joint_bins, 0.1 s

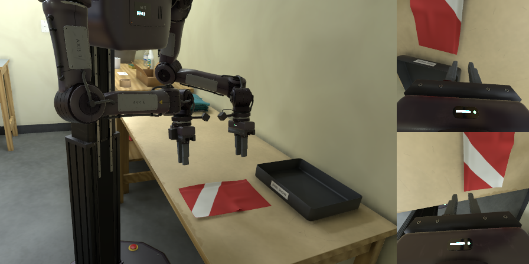R joints 12 9 -79 93 -13 -93 36, 239 73 897, 21 -14 -97, 79 -55 25, 26. L joints -16 11 14 101 -64 -63 -71, 374 267 898, 20 -14 -97, -80 55 -24, 26. Torso joints 933. Base. Camera 689 -699 1346, -43 83 -36, 87 49 9

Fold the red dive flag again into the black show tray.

128 128 128 128 128 128 128 60 128 128 128 128 128 128 128 60 128 135 122 137
